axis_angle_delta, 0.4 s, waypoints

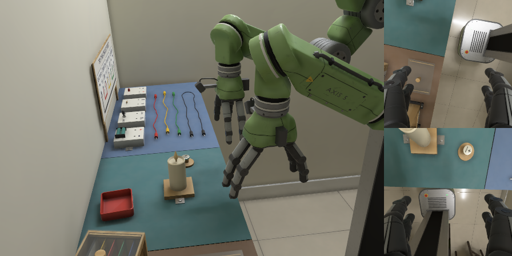R 356 -151 140, 1 1 -100, -1 -100 -1, 126, tips 18 -74 147, 18 74 147, -18 74 147, -18 -74 147. L 361 152 170, 1 -5 -100, -99 -13 0, 126, tips 18 74 147, 18 -74 147, -18 -74 147, -18 74 147. Base. Camera 573 692 569, -12 -89 -44, -99 16 -5

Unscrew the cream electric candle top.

right position: 0.0 -0.3 0.0; rotation: 0.98 -0.19 -0.05 0.2
left position: 0.0 -0.3 0.1; rotation: 0.95 -0.32 -0.03 0.2
base: 1.0 3.2 -2.0
